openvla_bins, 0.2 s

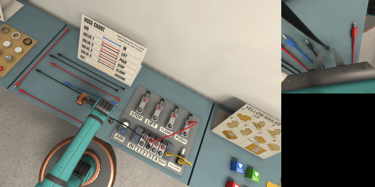R -265 112 896, -39 19 90, -48 79 -38, 33. Base. Camera 961, 17 -30 -94

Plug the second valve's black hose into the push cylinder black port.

128 130 134 128 128 128 75 128 128 128
